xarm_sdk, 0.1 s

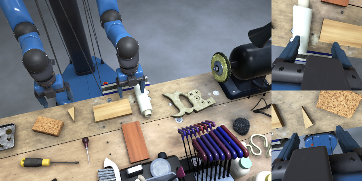R 639 -61 93, 11 2 -99, 0 -100 -2, 94. L 669 233 89, 17 0 -98, 0 -100 0, 81. Camera 1133 128 837, -52 14 -84, 26 97 0
right.set_servo_cartesian([639.4, -61.1, 92.9, -178.8, -6.3, 0.0])
right.set_gripper_position(850)
left.set_servo_cartesian([669.3, 233.4, 88.6, -180.0, -10.0, 0.0])
left.set_gripper_position(729)

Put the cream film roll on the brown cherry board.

right.set_servo_cartesian([639.8, -96.5, 92.4, -178.6, -9.4, 0.0])
left.set_servo_cartesian([661.1, 243.5, 86.7, -179.8, -18.8, -0.1])
left.set_gripper_position(723)
